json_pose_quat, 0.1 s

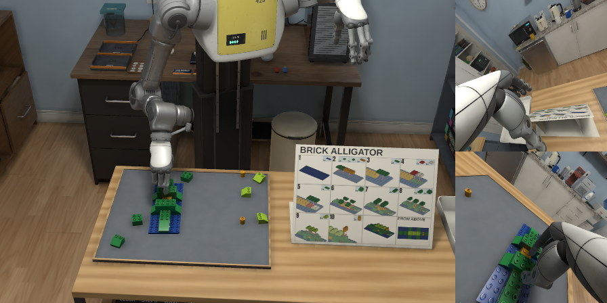R 395 -386 70, 0 -1 -100, 93 -36 0, 22, tips 14 24 134, 16 77 136, 7 47 79, -11 43 71. L 578 97 552, 0 0 -100, -100 0 0, 104, tips 9 10 133, 25 -112 135, 6 -113 135, -11 -113 131. Base. Camera 1781 -711 1222, -76 29 -58, 36 93 1
{"right": {"position": [0.395, -0.386, 0.070], "rotation": [0.006, 0.824, 0.567, -0.004], "gripper": 0.022, "thumb": [0.014, 0.024, 0.134], "index": [0.016, 0.077, 0.136], "middle": [0.007, 0.047, 0.079], "ring": [-0.011, 0.043, 0.071]}, "left": {"position": [0.578, 0.097, 0.552], "rotation": [0.001, 0.708, -0.707, -0.001], "gripper": 0.104, "thumb": [0.009, 0.010, 0.133], "index": [0.025, -0.112, 0.135], "middle": [0.006, -0.113, 0.135], "ring": [-0.011, -0.113, 0.131]}, "base": [0.000, 0.000, 0.000]}

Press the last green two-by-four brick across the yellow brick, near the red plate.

{"right": {"position": [0.395, -0.386, 0.079], "rotation": [0.000, 0.824, 0.567, -0.001], "gripper": 0.019, "thumb": [0.015, 0.027, 0.134], "index": [0.016, 0.073, 0.136], "middle": [0.007, 0.047, 0.080], "ring": [-0.011, 0.044, 0.071]}, "left": {"rotation": [0.001, 0.708, -0.707, -0.002]}}
